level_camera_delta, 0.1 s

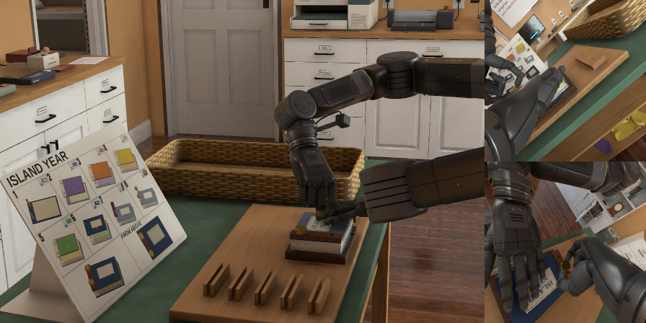R 144 562 1440, 0 100 0, 30 0 -95, 10, tips 18 29 107, 18 64 108, 7 45 63, -10 42 56, -22 42 51. L 240 645 1497, -26 96 14, 84 29 -46, 30, tips 55 -104 75, 26 -143 97, 5 -153 102, -18 -145 97, -40 -121 88. Base. Camera 667, -1 29 96, 100 3 0

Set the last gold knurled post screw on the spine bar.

R515511475500486500490t501511495i502487493m500500500r500500500l500500500 L500502500499500498497t500500500i500500500m500506507r500500500l500498497 B500500500
